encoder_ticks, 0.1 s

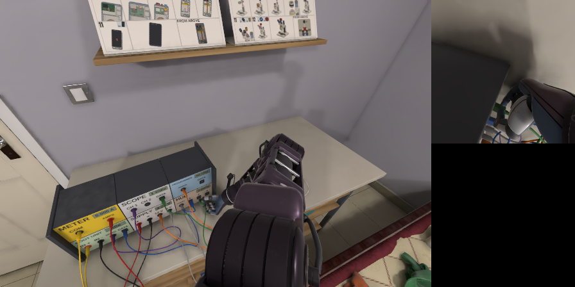R joints 161 102 130 80 -138 -32 22, 306 -436 837, 92 39 -7, -8 2 -100, 0, tips 15 29 90, 16 45 92, 6 38 53, -8 36 47, -19 35 43. Torso joints 770. Base. Head -66 39. Camera 83 -82 1503, 31 -71 -63, -92 -40 0
3883,3209,3530,2954,483,1684,2297,0,15,29,90,16,45,92,6,38,53,-8,36,47,-19,35,43,770,0,0,2048,1292,2492

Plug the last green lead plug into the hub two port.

3871,3212,3538,2956,499,1678,2274,0,18,47,80,19,28,79,6,38,53,-8,36,47,-18,36,43,770,0,0,2048,1292,2492
